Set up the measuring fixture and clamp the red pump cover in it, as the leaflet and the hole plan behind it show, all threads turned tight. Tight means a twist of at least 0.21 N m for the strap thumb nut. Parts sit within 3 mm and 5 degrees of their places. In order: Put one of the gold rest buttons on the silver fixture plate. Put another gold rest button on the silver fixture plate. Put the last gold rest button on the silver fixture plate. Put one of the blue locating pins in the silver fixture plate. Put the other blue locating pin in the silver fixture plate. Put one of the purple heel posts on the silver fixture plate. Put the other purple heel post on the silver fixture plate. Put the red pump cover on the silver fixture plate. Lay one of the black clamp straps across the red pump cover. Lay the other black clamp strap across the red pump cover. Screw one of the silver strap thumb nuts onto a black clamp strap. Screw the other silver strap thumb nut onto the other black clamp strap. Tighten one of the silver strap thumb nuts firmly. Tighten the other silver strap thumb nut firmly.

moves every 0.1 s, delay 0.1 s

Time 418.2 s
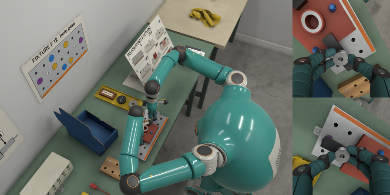C552 R502796453500600500501500400020t500481645i512518646m488519646e540745516 L485798417500600500531500405021t500520645i512482646m488482646e482750342

R501500500500553500500e502493501 L499500500500553500500t500488496i500508497m500508498
R501500500500553500500 L499500500499553500500t500487495i500509497m500509497
R500500499500553500500 L499500501499554500500
R500500499500554500500e501491498 L499500501499554499500t500491497i500507498m500506498e499502502
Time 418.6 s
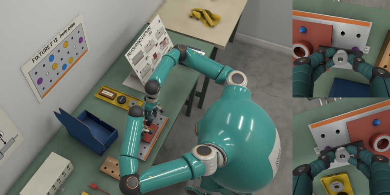C552 R502796452500600500429500429020t500481645i512518647m488519646e540743517 L485798416499600500453500412021t500519645i512482646m488482646e482752342

R500500499501554500500 L499500501500554499500t500490497m500507498
R500500500500553500500 L500500501500554500500t500489496i500508497
R500500500500553500500 L500500501500554500500t500487496i500510497m500509498
R500500500500553500500e502490499 L500500501499553500500t500489496i500509497m500508497
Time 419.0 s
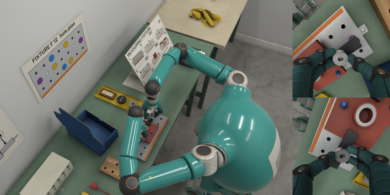C552 R502796452500600500400500502020t500481645i512518647m488519646e541740516 L485798417500600500404500473021t500520645i512482646m488482646e481754343

R500500500500553500500 L500500501499553500500t500490497i500507498m500507498
R500500500500553500500 L500500501500554500500t500489496i500508497m500508497e500501501
R500500500501554500500 L500500501500554500500t500491497i500507498m500506498
R500501500501554500500 L500500501500553500500
